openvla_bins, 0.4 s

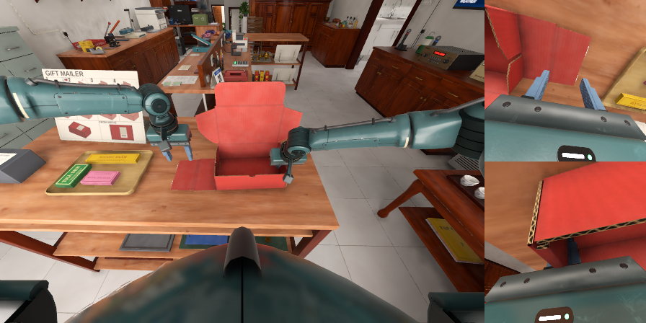R 147 14 625, -2 32 95, -100 3 -3, 9. L -213 -16 551, 0 63 78, -100 3 -3, 60. Base. Head 0 46. Camera 479, 0 -70 -71

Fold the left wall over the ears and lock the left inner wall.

128 128 128 128 128 128 0 71 154 152 113 126 129 139 128 128 128 128 128
